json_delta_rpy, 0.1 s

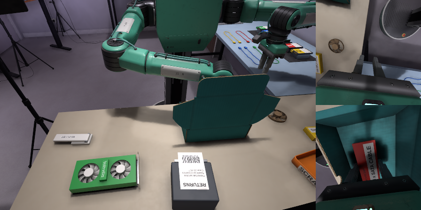R 586 26 36, 0 0 -100, 100 0 0, 54. L 417 296 149, 0 0 -100, -100 -1 0, 26. Base. Camera 1067 -213 556, -74 4 -67, 7 100 -3

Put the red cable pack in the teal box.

{"right": {"position": {"x": 0.1, "y": 0.3, "z": -4.2}, "rotation": {"roll": -0.1, "pitch": 0.1, "yaw": 0.1}, "grip": 0.64}}
